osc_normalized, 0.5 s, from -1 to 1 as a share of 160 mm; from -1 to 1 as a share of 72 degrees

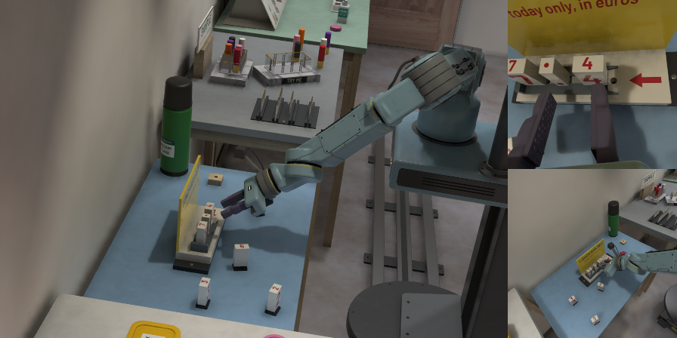R 536 431 94, 81 17 -56, 20 -98 0, 35. Camera 280 2031 1053, 11 -88 -47, -98 -18 9

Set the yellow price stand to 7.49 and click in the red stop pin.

[-0.039, 0.133, 0.010, -0.012, 0.031, 0.290, -0.25]
